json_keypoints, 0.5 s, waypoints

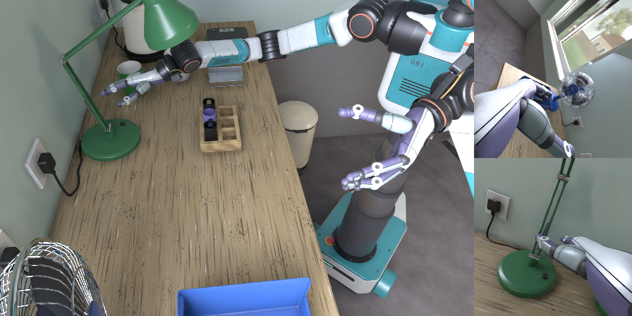R 510 -651 76, 49 -5 -87, 56 -75 35, 46, tips 77 77 90, 26 136 98, 4 140 107, -16 128 105, -35 111 91. L 531 -15 341, 57 -82 -6, -75 -55 36, 93, tips 15 10 122, 21 -103 119, 4 -105 123, -13 -106 119, -28 -102 98. Camera 940 92 725, -53 -43 -73, -63 78 0
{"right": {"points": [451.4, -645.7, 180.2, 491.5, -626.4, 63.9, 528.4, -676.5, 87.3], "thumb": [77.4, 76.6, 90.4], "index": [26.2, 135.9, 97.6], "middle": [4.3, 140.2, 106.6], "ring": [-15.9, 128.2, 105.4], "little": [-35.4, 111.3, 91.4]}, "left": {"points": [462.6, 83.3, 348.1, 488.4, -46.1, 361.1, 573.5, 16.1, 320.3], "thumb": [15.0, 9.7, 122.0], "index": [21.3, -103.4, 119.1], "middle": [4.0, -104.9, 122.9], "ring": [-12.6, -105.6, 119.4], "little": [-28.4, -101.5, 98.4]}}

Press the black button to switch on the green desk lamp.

{"right": {"points": [451.8, -645.5, 180.1, 504.8, -643.5, 71.9, 515.9, -658.5, 79.0], "thumb": [47.4, 73.7, 87.1], "index": [17.2, 73.0, 122.1], "middle": [3.9, 66.3, 114.3], "ring": [-13.9, 74.1, 112.7], "little": [-34.3, 85.8, 97.5]}, "left": {"points": [462.9, 83.5, 348.4, 488.8, -45.9, 361.4, 573.9, 16.4, 320.6]}}
